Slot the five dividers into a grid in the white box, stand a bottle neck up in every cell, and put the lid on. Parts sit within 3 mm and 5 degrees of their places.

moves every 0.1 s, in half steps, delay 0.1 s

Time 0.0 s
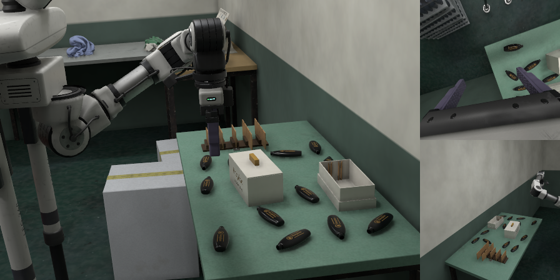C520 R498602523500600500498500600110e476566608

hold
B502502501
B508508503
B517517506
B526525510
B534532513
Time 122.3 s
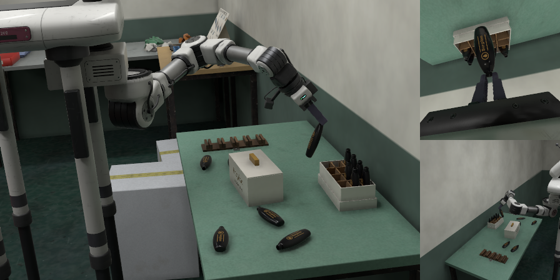C520 R575623620562578506490500599012e485581690

R527506508503498484500
R556512519503498466500
R575518524504500452500e502556514
R571536524503500454500
R552552516502500464500
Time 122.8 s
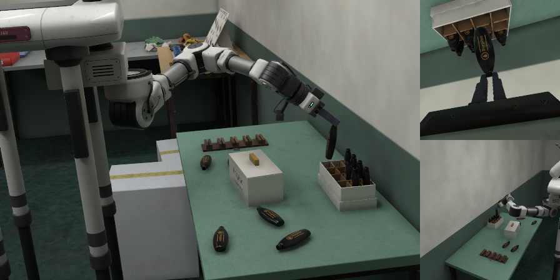C520 R586626624579561509489500599012e486586691

R527562508501500480500
R510566502
R502566500500500498500
R500564500
R500558500
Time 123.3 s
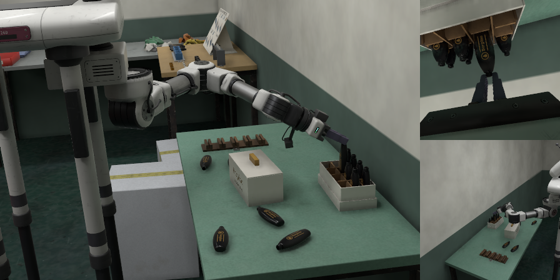C520 R592642626586550509489501599012e487601692

R500548500
R500534500
R500522500
hold
hold
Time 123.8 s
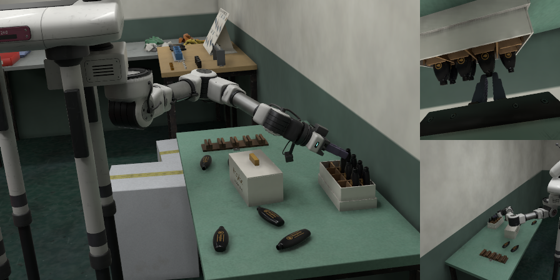C520 R592651626586550509489501599012e488608692

hold
R500500500500500500518
hold
hold
hold
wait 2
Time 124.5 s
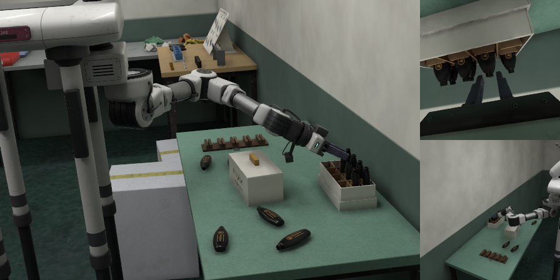C520 R592651625586550509489501599030e488608692

R496492501
R488476500
R475464494493496505500
R460464483481490515500
R446484471467478531523
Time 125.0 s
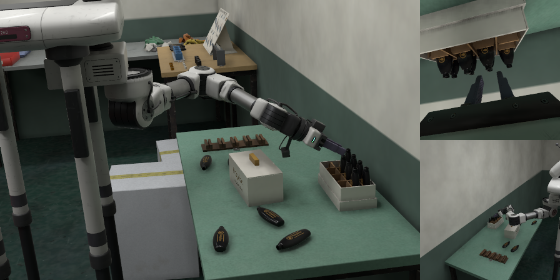C520 R588647625585553509487504599030e487605693

R432512457450462547500e529516484
R420534443442446560500
R415542438443436568500
R413540437450428569500
R409540437460424571500
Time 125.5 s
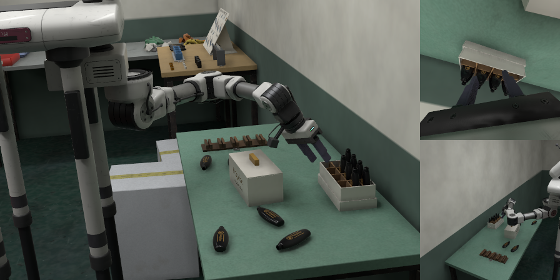C520 R570651613549587506442528576053e494608688

R409536437469420566500
R413534437477418557500e541506460
R417532438485416540500e532500467
R421530439493416521500
R425532439497418508500
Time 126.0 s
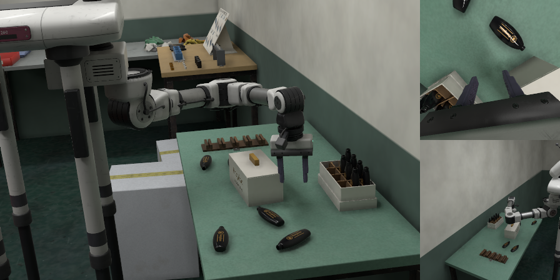C520 R548660597503600501401502513053e505613677

R430528442498420502500
R437524449498430502500
R452518460500446502500
R472512475500466500500e508518485
R487506490500484500500
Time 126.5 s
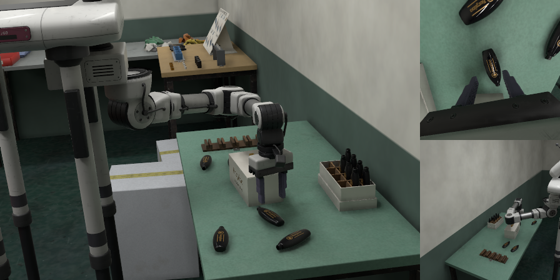C520 R533666585500600501410501456053e509618672

R496502497
hold
hold
R502520502
R502540502
R502556502
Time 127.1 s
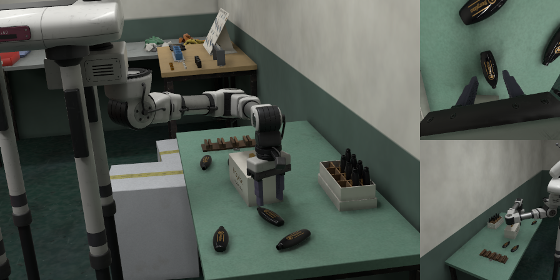C520 R532667584501600500412501452053e510620671

R500556502
R500546502
R500532500500500500482
R500516500
hold
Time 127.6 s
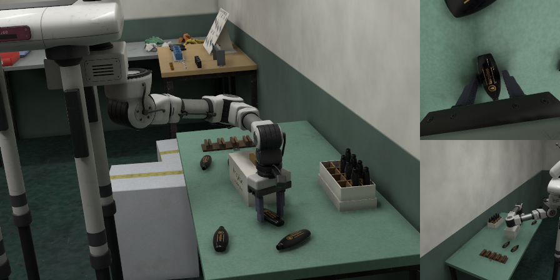C520 R532679584500600501412500452053e508625671

hold
hold
hold
R500498500
R500486500
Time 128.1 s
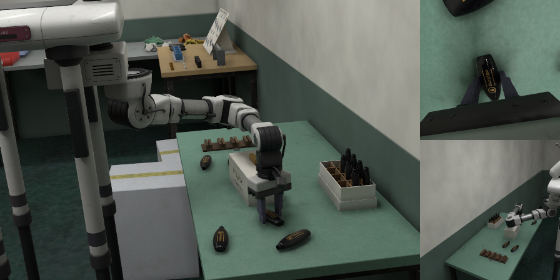C520 R532680584500600500412500452040e508626671

R504474499500502500500
R519472493500508500500
R541478486500514500500
R575488476500524500500e533486461
R603496466500534500500e541488446
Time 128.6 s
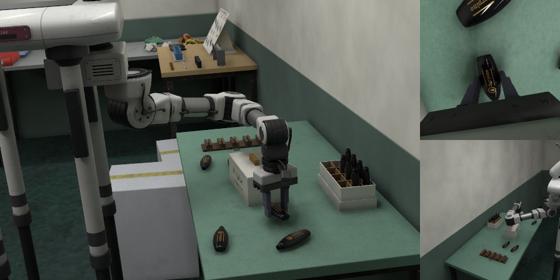C520 R537675583500600500409500458040e510622670

R616500460500540500500e545486434
R614504462500540498500e541486434
R590514470500530498500
R560526481500520498500
R530528493
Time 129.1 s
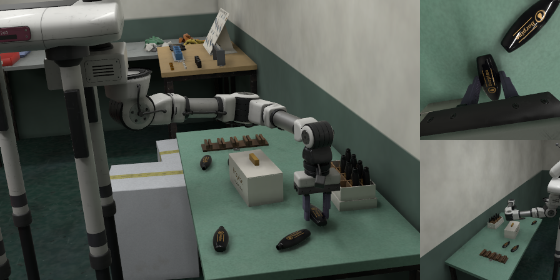C520 R563676574499600501401499487040e520619654

R511522498
hold
hold
R500500500
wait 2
R500500500500502500513
hold
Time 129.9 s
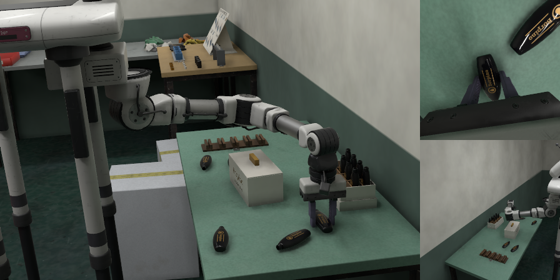C520 R565680573500600501401500490040e521621652

hold
hold
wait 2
R500492500
R500476500
R498460510496500497500
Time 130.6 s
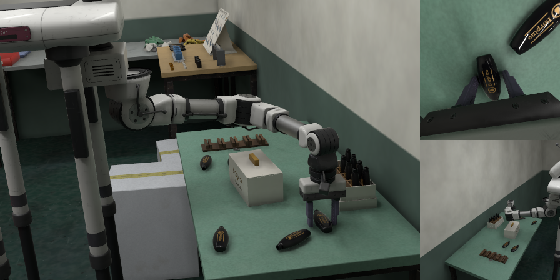C520 R565679573500600501400500490053e521621652

R494454525489500492500
R490458551478502486469
R485462579465504478500
R482468584463504476500
R485474570469502479500
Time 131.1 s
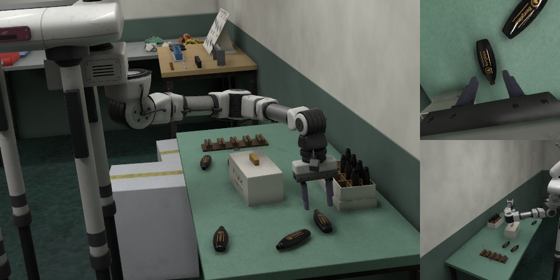C520 R563669583510599487401508491053e512620668

R489484543482502487500e435532554
R497494520491500494500
hold
hold
hold
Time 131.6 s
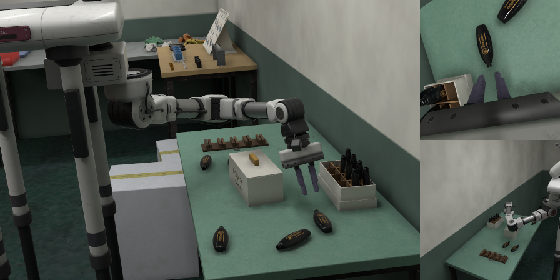C520 R561666593520594471402518490022e497627682

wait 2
R505518495
R508538487
R511552483500502500500
R511552483
R510544487
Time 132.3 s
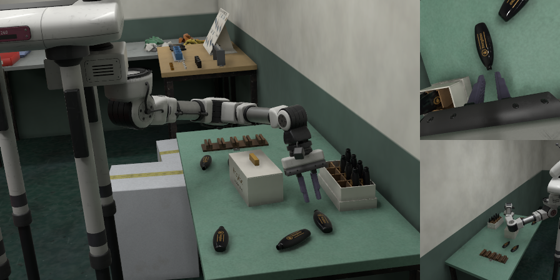C520 R563672591520594471402517490022e498629680

R506530489500500500478
R503516494
hold
hold
hold
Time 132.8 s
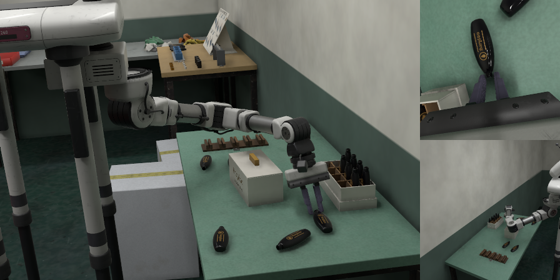C520 R564679589519594471402517491013e499632678

hold
R500496500
R500482500
R502464502500502500500
R502446511505512493500
R505436521508528485500
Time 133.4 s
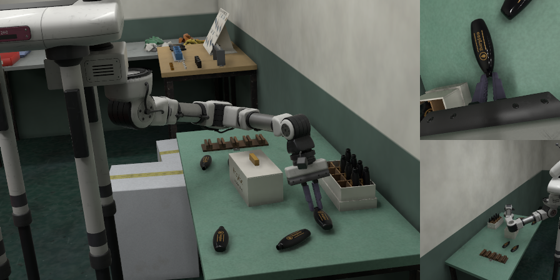C520 R564675589519594471402518491012e499630679

R510430536517550472500
R516428551524568463500e476452535
R518426562531578456500
R518426564536582455500
R518424562540582456500
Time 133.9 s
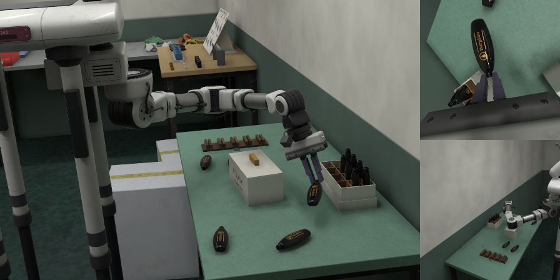C520 R567658599531592475416538538012e495618685

R518426562541580458500
R518424562545578459500
R518424564549578459500
R516424561553576462500
R517430559552570464500e456462521
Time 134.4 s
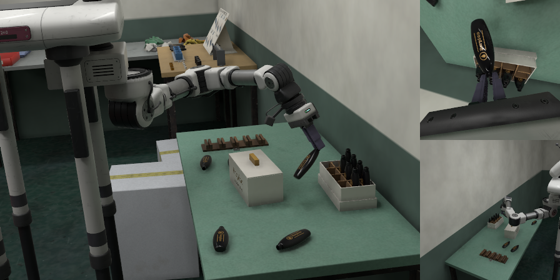C520 R571639615549585481479533592012e484603694

R515444547543554470500
R511460534531538481500
R505478517518520491500
hold
R500500500500500498500
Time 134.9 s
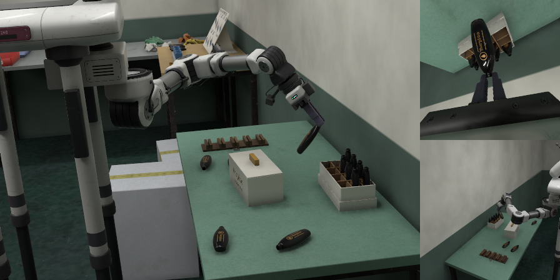C520 R574626625559579485525500597012e477596698

hold
hold
B495499500
B483498500
B469497500
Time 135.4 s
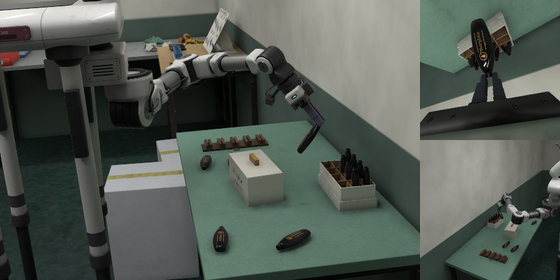C520 R574626625560579485525500597012e476596698

B462497500
B466497500
B481498500
hold
hold
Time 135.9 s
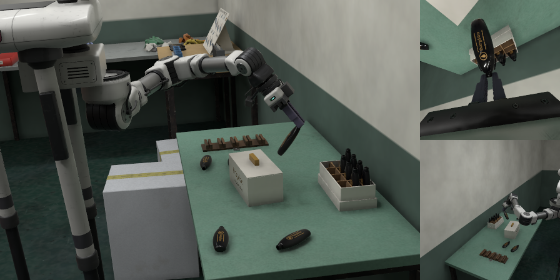C520 R559625622560578485525499597012e461596694

hold
hold
hold
hold
R510500502
